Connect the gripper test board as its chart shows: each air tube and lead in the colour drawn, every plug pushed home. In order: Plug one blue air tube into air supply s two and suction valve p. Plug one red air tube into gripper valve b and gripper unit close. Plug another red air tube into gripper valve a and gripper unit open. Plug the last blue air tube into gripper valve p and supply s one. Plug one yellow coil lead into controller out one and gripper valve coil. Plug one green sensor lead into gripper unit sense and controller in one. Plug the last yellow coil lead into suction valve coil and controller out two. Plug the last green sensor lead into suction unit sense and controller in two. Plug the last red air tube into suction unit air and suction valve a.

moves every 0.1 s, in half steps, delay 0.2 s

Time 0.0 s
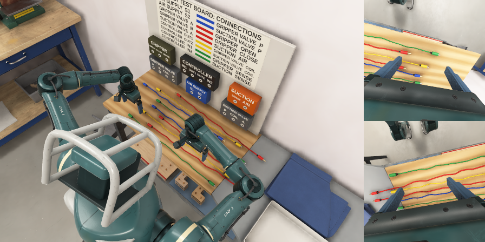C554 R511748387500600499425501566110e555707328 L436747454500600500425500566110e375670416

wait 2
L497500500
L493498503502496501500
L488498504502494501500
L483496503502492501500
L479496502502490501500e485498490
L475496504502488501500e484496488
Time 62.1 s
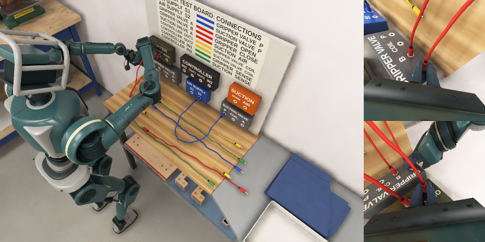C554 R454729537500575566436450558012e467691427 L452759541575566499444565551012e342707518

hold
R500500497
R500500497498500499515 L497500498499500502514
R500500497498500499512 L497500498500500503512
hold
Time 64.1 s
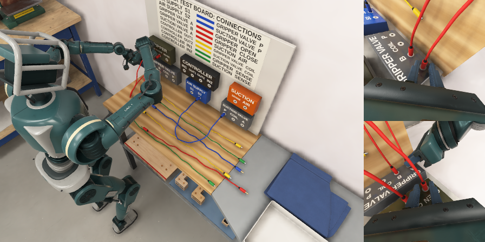C554 R454726535501576565436450558024e468690426 L449757541574567499443564551024e340706518

R526466408490532493500 L475404497509468511500
R532482407490536493500 L482410494510464514500
R537494406489536495500 L486416492508464516500e509424491
R543504405487536494500 L487424488507464515500
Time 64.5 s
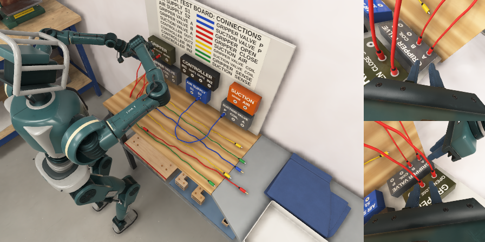C554 R458717518516578561446456571024e476681416 L442739540568571517430557543024e332691519

R550514403487536494500 L484436481506462516500
R554524401486536495500 L482448477504462518500
R559532400487536498500 L481462474504466518500
R561536404487534498500 L481476472504468515500
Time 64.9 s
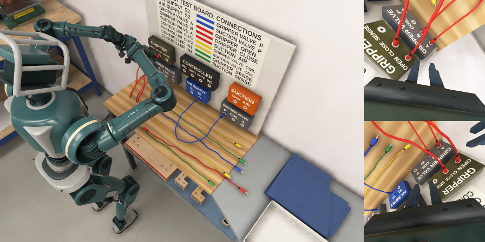C554 R467718498534581548464464586024e482677406 L438724537552577536415547524024e334677517

R556538415488530496500 L483488473502470514500
R545534429490526497500 L485496477502474511500
R527522458493516500500 L490500486500486507500
R510508483
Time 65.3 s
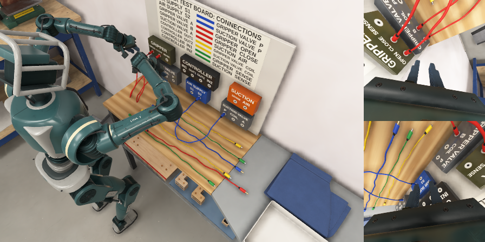C554 R479725479546583532484472595024e488677395 L434719531534581548407537504024e341669515

hold
L502500501500500500500
hold
B500497500
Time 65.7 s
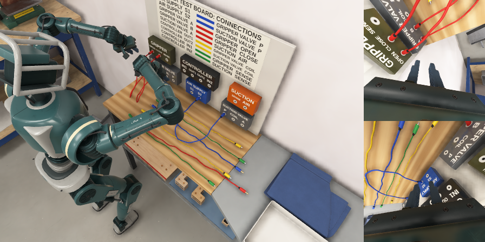C554 R481727475547584528489474596024e489678392 L433719530530582549406535501024e343668514

B500492500
B500486500
R503500500 L501500498 B500481500
B499476500
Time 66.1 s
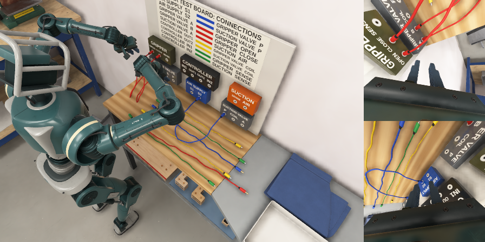C554 R483727474547584528489474596024e490678391 L435719529530582549406535500024e345668513

B499472500
B499468501
B500465501
B500463500
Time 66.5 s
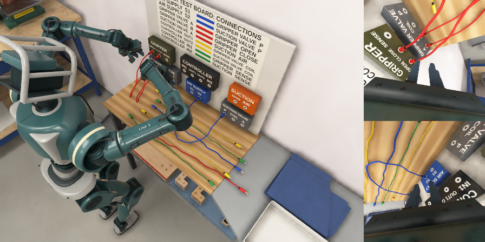C554 R491727467547584528489474596024e497678385 L443719522530582549406535501024e352668506

B500463500
B499464500
B499464501
B499466500
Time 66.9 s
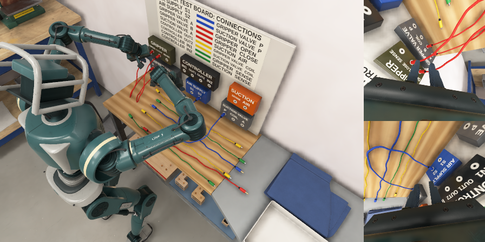C554 R502727456547584528489474596024e509678375 L454719511530582549406535500024e363668496

B500468500
B500472500
B500476501
B499481500
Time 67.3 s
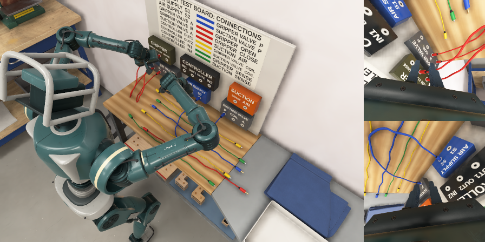C554 R513727447547584528489474596024e520678365 L465719502530582549406535500024e374668487

B499486500
B500492500
hold
hold
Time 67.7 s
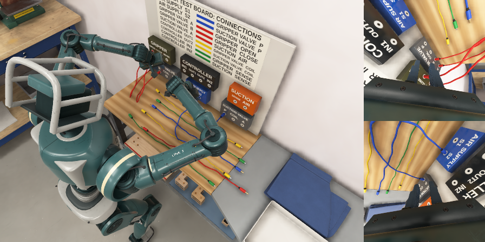C554 R518727442547584529489474596024e526678359 L470719497530581550406535500024e380668481

hold
hold
hold
hold
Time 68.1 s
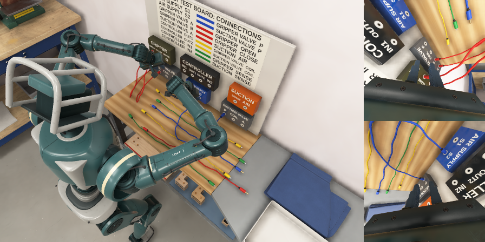C554 R518727442547584528488474596024e526678359 L470719497530582549406535500024e380668481

R514512480497508500500 L496514492500492503500
R531526456496516499500 L492532484500486507500
R548540433493522500500 L489548475499478512500
R557546423490526500500 L486556471498474513500
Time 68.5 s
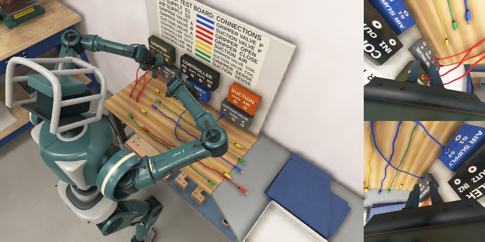C554 R520729440548584526492475596024e527679358 L470721496527582550406533497024e381668480

R562550416490530500500 L486560468498470513500
R562552414489532502500 L485562470498470513500e554514487
R562550414489530502500 L485562470498470513500
R562550414489530502500 L483560468497470515500
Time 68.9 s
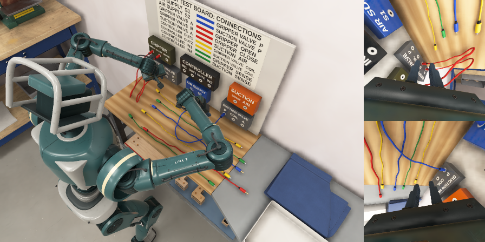C554 R532738423551585511511481598024e530683349 L467733490510584553406524478024e390671479

R562550414489530502500 L483560468495470514500
R560550415490530503500e503512455 L486558468494472513500
R560550415489532505500e501512457 L485558470494472513500
R559546417489532505500 L486558471494472513500
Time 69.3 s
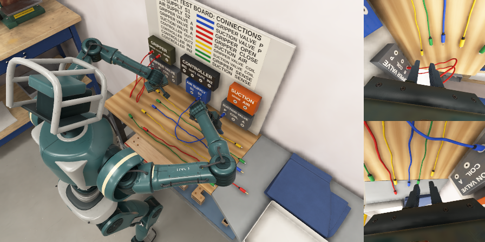C554 R545749405550586492533489594024e532688338 L464746483490586550411514457024e400676477

R558550419489530505500 L487558474492472511500
R555552426492526504500 L486560478493474510500e531536488
R542550444493520503500 L488556486494480508500
R528546464496514502500 L489548495497486505500
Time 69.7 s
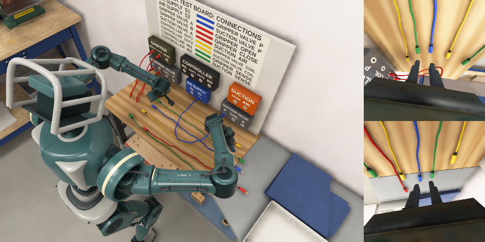C554 R558760388544587476553497585024e532691329 L461758477472587541421504439024e408684474

R513528485 L493530500
hold
hold
L500500500
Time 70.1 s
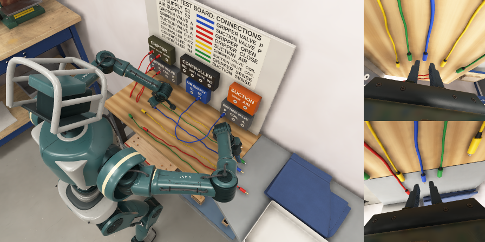C554 R563767381540587470560500580024e532695327 L459767476466586537426500433024e411690473

R500500500
hold
R501506498 L498504503
R506514495 L494512505
R509526491 L491524509
R511534491500498500500 L491532509
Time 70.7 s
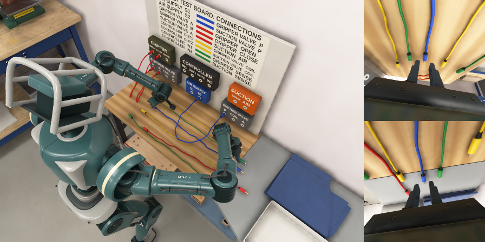C554 R563768381540587470560500580024e532695327 L459767477466587537426500433024e411690473

R510536493 L495534507498498499500
R503532495 L498530503
R500522500 L499522502500500500500
R500510500 L500510500
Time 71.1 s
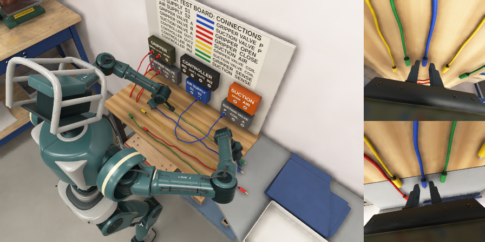C554 R565775379540587471559500581024e532697327 L458773478466587536426500432024e410694474

R500502500
hold
R500502500499500502476 L500500500500500500476
hold
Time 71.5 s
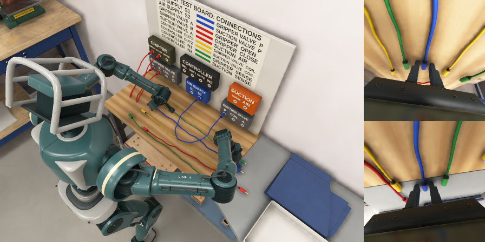C554 R565777379540587471559500581024e532698327 L457776478466587537426500432024e411696473

L500500500
hold
hold
hold
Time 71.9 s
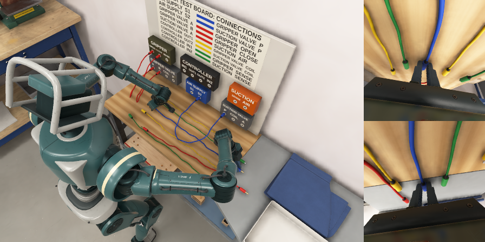C554 R565777379540587470559501581013e532698328 L457775478466587537426500432013e411696473

R497476498500498500500 L498476499500502500500
R491452496501496498500 L493448495500506500500e487464508
R472434487502490497500 L478426482500516500500e470442515
R451434480504484498500 L462420468500528500500e461436517
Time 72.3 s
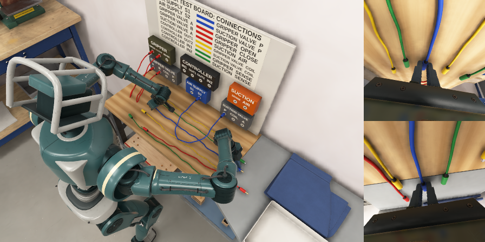C554 R565774379540587471558500581012e532698327 L457772478467587537425500433013e410695474

R436438476504480498500 L450420457499534502500
R428442481504476498500 L445422456499536502500
R424448490505474496500 L446430462499538502500
R420450502505474496500 L449432468500538503500
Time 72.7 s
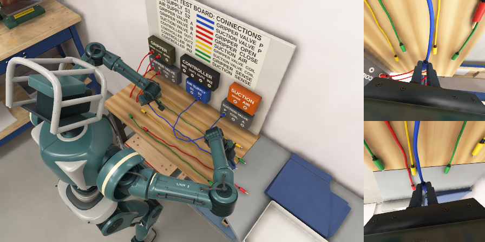C554 R554760375545587479548497588013e530693316 L449756471476587543413500450013e402682477

R420452519504472498500 L456436479500538503500
R423452536506470499500 L468440490500538500500e443458504
R427458558506468499500 L483448503500536500500e447464502
R431462576508466499500e514472559 L498456513499536502500
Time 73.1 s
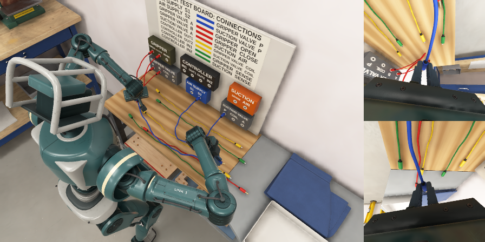C554 R537750377550586492529492595013e528691309 L440742465488587548403500476013e390672480

R436468590508466499500 L513466524499534502500
R445472598508468499500 L524474532500532500500
R451482603507468500500 L536482536500530500500
R457488605508468503500 L544490539500528500500
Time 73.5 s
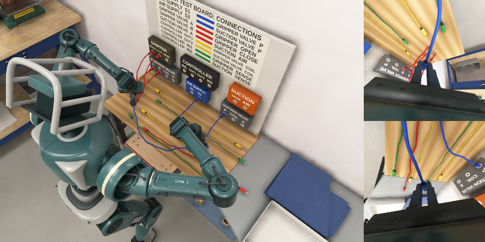C554 R523742393551585509505486599013e531686320 L440733468501587549400500502013e380667480

R462494608509468501500 L548500539501526498500
R465500610509468501500 L550506540501526498500
R467506612509468501500 L551514542500526500500e508512503
R468512610508470503500 L551522542500524500500e509512504
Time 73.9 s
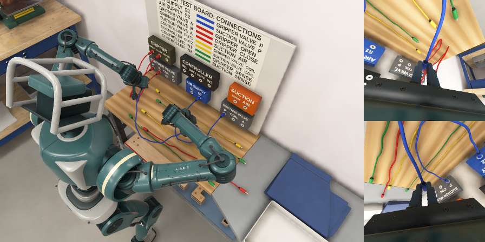C554 R514740415547585525482481597013e532684338 L449732476511587549402500522013e377668481

R471518610508470503500 L550530540500524500500
R474524609508470503500 L547536541501524498500
R477532609508468503500 L545544540501524498500
R479536605508468503500e480524559 L543548540498522499500
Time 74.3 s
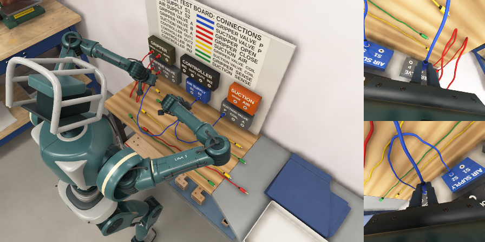C554 R507743438538584538462476590013e529685354 L459737485519587546408499539013e379672482

R480540604508470503500e479522554 L543554540498522499500
R482542600508470503500 L540556541500522500500
R488546600507470505500 L538560539500522500500e522532501
R493546593507472505500 L539556538501522498500
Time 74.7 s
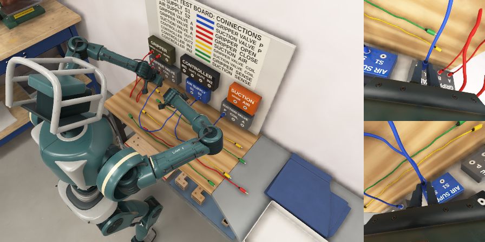C554 R502751461526583549444471578013e525690367 L468747494526587542416500554013e383679483

R500540576507476505500 L534550534501518498500
R507530556506482502500 L528538530498512499500
R510516531 L516520516498506499500
hold
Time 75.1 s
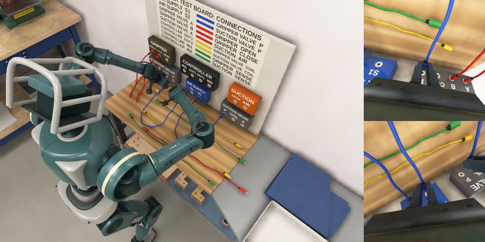C554 R500759479513582556432467565013e519697378 L476758502532587538424500565013e387686483

R503500500500500500500
L500498500
hold
hold
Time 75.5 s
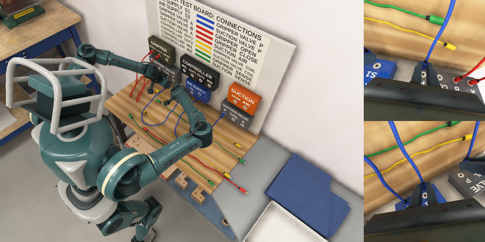C554 R501761481512581557430466563013e517699380 L477760504533587537425500567013e388688483

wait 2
R512502501 L500500510497500505500
R522504503499498502500 L502500521493500507500
R523504506 L507500522494500505500
R516502509 L508500516
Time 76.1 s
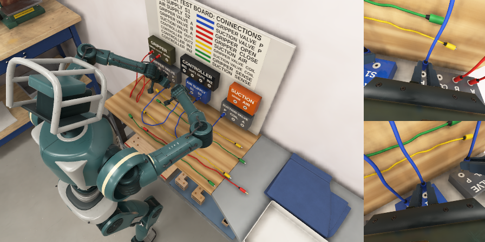C554 R502761481512581557430466563013e517699380 L477760504532587536425500566013e389688483

R509500511 L509498511
R507500510 L509500509
R506500509 L509500509
R509500509 L509500509
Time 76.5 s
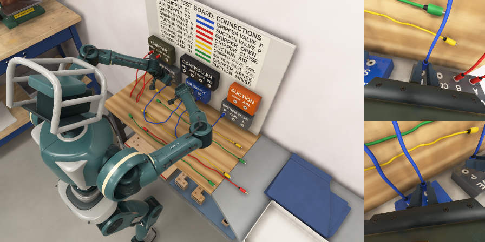C554 R506761483511582557430466563013e517700380 L479759508530589534425500566013e391689482

R509498509 L507500510
R509500509 L507500510
R507500507 L505500506
R505500503
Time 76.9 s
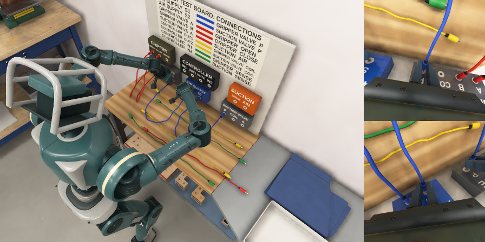C554 R507761485511582557430466562013e516701381 L480760510530589534425500566013e393690482

L503500502
hold
L503500502
R509500509 L509500509
